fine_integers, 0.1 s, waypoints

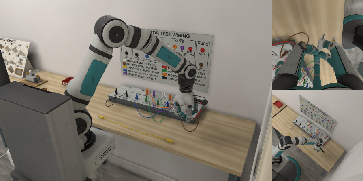R 501 -286 118, 1 -1 -100, -42 91 -1, 0, tips 0 -6 134, 22 -7 149, 5 4 133, -6 4 135, -111 -36 130. Base. Camera -489 -626 814, 75 47 -46, 50 -86 -5
50134,-28596,11808,-6727,30592,-167,0,0,-593,13371,2184,-707,14941,453,355,13341,-631,361,13456,-11124,-3580,13001,0,0,0

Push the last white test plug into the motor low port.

52231,-25484,17983,-2061,31196,-560,837,0,1224,11519,1252,-438,14597,-647,-879,11821,742,-1031,11910,-11157,-3582,12974,17,-8,5
